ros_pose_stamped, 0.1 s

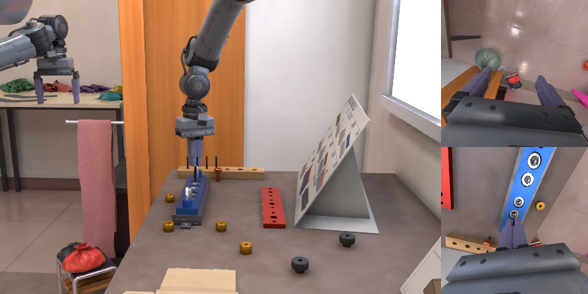R 279 -479 104, 0 0 -100, -40 92 0, 5. L 457 -76 249, 0 0 -100, 0 100 0, 94. Base. Camera -973 -480 466, 97 -5 -25, -5 -100 0
right_pose: {position: {x: 0.2788, y: -0.4791, z: 0.1042}, orientation: {x: 0.202, y: -0.979, z: -0.002, w: 0.002}}
right_gripper: {position: 0.0048}
left_pose: {position: {x: 0.4571, y: -0.0756, z: 0.2488}, orientation: {x: 0.000, y: 1.000, z: 0.000, w: 0.000}}
left_gripper: {position: 0.0940}
base: {forward: 0.0000, left: 0.0000, turn_left: 0.000}

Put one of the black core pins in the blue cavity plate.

right_pose: {position: {x: 0.2787, y: -0.4790, z: 0.0992}, orientation: {x: 0.206, y: -0.979, z: 0.002, w: 0.000}}
right_gripper: {position: 0.0000}
left_pose: {position: {x: 0.4568, y: -0.0756, z: 0.2490}, orientation: {x: 0.000, y: 1.000, z: 0.000, w: 0.000}}
base: {forward: -0.0001, left: 0.0000, turn_left: 0.000}
